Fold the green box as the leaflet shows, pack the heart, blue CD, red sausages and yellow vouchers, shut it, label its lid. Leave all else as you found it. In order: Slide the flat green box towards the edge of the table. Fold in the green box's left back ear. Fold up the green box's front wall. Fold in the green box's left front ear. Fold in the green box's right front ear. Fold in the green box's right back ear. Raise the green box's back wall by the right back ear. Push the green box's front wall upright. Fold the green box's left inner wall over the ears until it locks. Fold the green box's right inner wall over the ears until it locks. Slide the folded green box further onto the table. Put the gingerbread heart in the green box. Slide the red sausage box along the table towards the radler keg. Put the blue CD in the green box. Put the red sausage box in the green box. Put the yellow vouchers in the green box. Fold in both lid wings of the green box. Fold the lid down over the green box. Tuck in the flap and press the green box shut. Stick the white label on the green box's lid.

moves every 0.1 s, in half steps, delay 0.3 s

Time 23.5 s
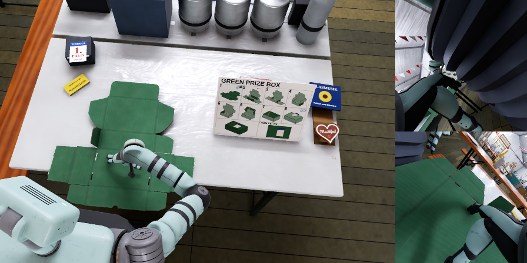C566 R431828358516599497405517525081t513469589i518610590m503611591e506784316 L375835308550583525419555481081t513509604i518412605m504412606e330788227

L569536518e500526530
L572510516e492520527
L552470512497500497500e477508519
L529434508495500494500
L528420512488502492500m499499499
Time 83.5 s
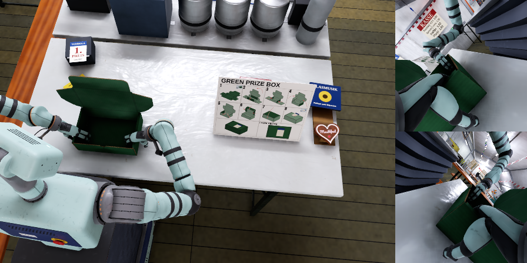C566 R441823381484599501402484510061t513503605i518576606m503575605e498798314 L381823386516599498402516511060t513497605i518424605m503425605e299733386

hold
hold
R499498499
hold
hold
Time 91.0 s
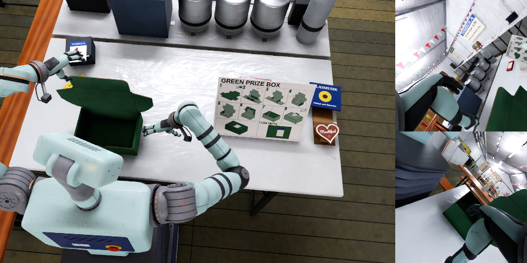C566 R475800381493600500400493497081t513471592i518607592m503607593e547785336 L411720403525591534445542428060t513497605i518424605m503425605e324688333

B499465513
B500477509
B500490504
hold
hold
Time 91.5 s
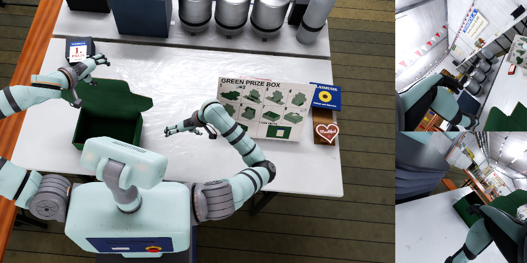C566 R493800382492600499401492491081t513471592i518607592m503607593e566785341 L428720400523591535449542425060t513497605i518424605m503425605e343688325

hold
hold
hold
hold
hold
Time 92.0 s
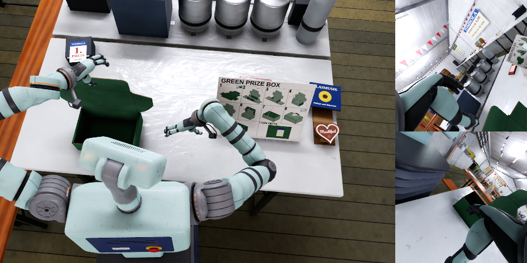C566 R492800382493600499401493491081t513471592i518607592m503607593e566785341 L426720400524591535450542425060t513497605i518424605m503425605e344688325

hold
R533474513500516500500
R572450528499532499500
R585444533499536499500e549456479
R585444533500536500500e540460479
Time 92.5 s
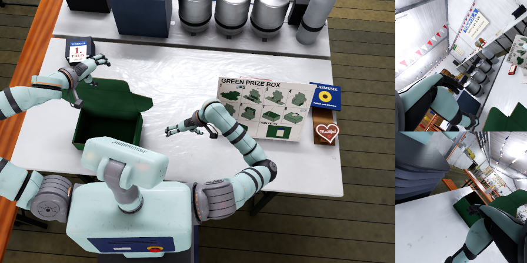C566 R495798384493600499400493496081t513471592i518607592m503607593e569783340 L426720400524591535450542425060t513497605i518424605m503425605e344688325

R583444535500536500500e539456480
R581444534499538499500e538454482
R581446532499538499500e532454482
R585450530499536499500e529456479
R591456522499536499500e527462473
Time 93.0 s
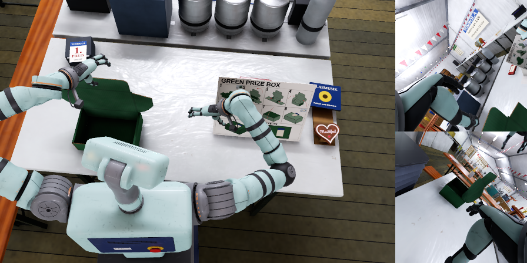C566 R518783394493600501405493531081t513471592i518607592m503607593e581771334 L427720400524591535450542425060t513497605i518424605m503425605e344688325

R594464514499536499500e525468466
R596470510499536499500e523472463
R597472508500538497500e518474464
R597474508500538497500e515476469
R599474507497536497500e514474474
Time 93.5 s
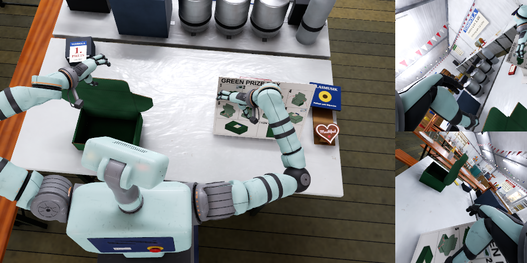C566 R541773400494600501419494558081t513471592i518607592m503607593e587762327 L427720400524591535450542425060t513497605i518424605m503425605e344688325

R599474507497536497500e511476479
R597474508500538497500e508478485
R597476508500538497500e508476488
R599476507497536497500e506476495
R599474507497536497500e504476502
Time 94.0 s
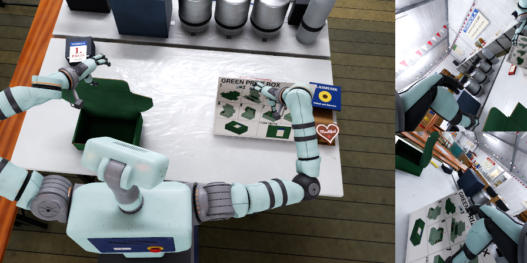C566 R571765403495600502448495585081t513471592i518607592m503607593e592754318 L427720400523591535450542425060t513497605i518424605m503425605e344688325

R597474508499538499500
R597474508500538497500
R599474507499538496500
R596484504497538497500
R589498502497538497500
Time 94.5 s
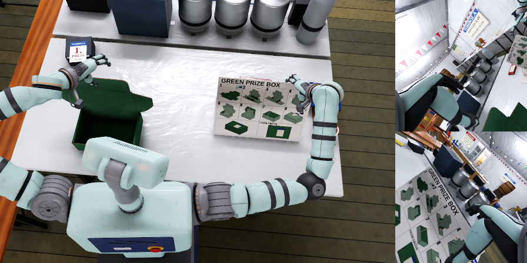C566 R596759405496600502476497597081t513471592i518607592m503607593e593748317 L427720400523591535450542425060t513497605i518424605m503425605e344688325

R577530495499536496500
R566564486499536496500
R557582480499536496500
R555588480500536497500
R553590478499534499500
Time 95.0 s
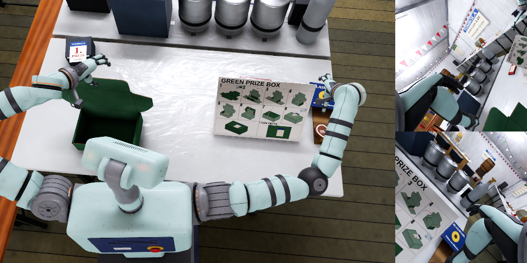C566 R622764405498600501515499599081t513471592i518607592m503607593e593744319 L427720400523591535450542425060t513497605i518424605m503425605e344688325

R553590478497534497500e493544498
R552590479497536497500
R550590478499536499500
R550592478499534499500
R548584481497532497500
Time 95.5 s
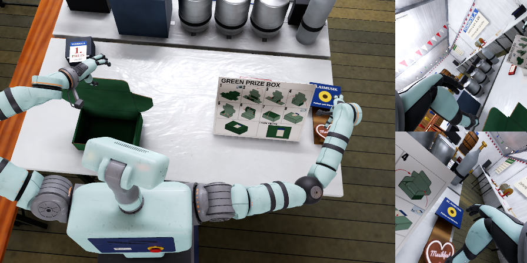C566 R638788400499600501547500588081t513471592i518607592m503607593e592755316 L427720400523591535450542425060t513497605i518424605m503425605e344688325

R529550487497520497500
R506518495
hold
hold
hold
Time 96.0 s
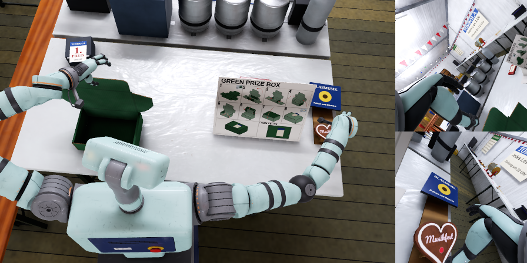C566 R648805396499600500565501576081t513471592i518607592m503607593e590761319 L427720400523591535450542425060t513497605i518424605m503425605e344688325

R499496499
R499510499t500505503i500495504m501496504
R494534497500498500500
R494550497i500495504m500496504
R496554498501498499500i500495504m500495504
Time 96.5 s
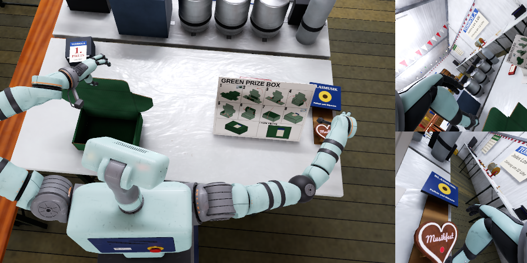C566 R648806396500600500565500576081t513472593i518606593m503607594e590762319 L427720400523591535450542425060t513497605i518424605m503425605e344688325

R496542498t500501501i500495504m500494504
R497518497t500501501i500494504m500494504
Rt500502502i500493504m500494503
R497494497500500500500t500503502i500492504m500494503
Rt500504503i500493504m500494503
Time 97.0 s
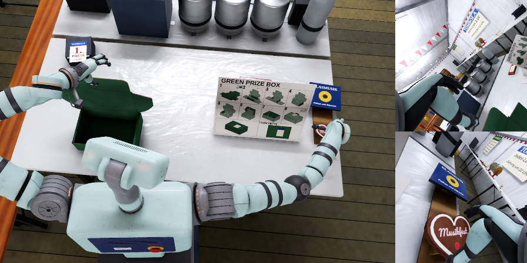C566 R647818396500600500564500577081t513477596i518598599m504598601e588767321 L427720400523591535450542425060t513497605i518424605m503425605e344688325

Rt500505503i500498502m500495503
R499496499t500504502i500501499m500495502
Rt500504502m500495501
Rt500505502m500495500
Rt500501500i500499500m500499500
